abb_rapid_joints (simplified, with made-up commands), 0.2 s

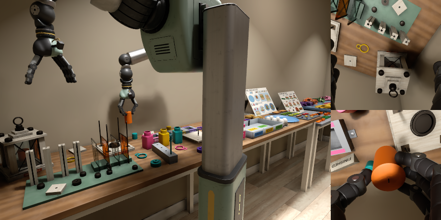R joints 89 28 -107 93 -72 -2 92, 532 -145 207, 0 0 -100, 46 89 0, 39, tips 0 -26 145, 23 20 145, 0 30 147, -23 21 145. L joints 135 54 -127 120 -79 22 61, 452 301 421, -1 0 -100, 0 100 0, 126, tips 0 76 145, 23 -74 147, 0 -74 147, -23 -74 147. Torso joints 928. Base. Camera -315 624 426, 58 -79 -18, -81 -59 -2
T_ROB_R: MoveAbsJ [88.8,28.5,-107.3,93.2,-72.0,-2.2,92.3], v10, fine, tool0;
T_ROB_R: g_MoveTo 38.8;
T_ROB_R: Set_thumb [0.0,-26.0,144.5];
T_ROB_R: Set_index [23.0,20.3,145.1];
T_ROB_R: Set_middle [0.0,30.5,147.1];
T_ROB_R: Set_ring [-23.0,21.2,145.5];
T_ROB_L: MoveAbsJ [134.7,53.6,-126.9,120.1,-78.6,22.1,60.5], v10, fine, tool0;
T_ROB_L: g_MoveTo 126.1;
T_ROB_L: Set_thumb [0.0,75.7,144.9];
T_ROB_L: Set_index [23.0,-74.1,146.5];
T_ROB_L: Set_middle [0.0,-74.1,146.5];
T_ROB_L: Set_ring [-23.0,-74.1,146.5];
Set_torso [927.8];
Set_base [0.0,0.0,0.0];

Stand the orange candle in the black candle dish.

T_ROB_R: MoveAbsJ [94.2,20.3,-110.7,90.8,-70.5,3.6,92.7], v300, fine, tool0;
T_ROB_R: g_MoveTo 24.3;
T_ROB_R: Set_thumb [0.0,-15.5,141.8];
T_ROB_R: Set_index [23.0,19.5,145.0];
T_ROB_R: Set_middle [0.0,16.2,144.0];
T_ROB_R: Set_ring [-23.0,19.4,145.0];
T_ROB_L: MoveAbsJ [134.7,53.7,-127.1,120.2,-78.4,22.0,60.5], v10, fine, tool0;
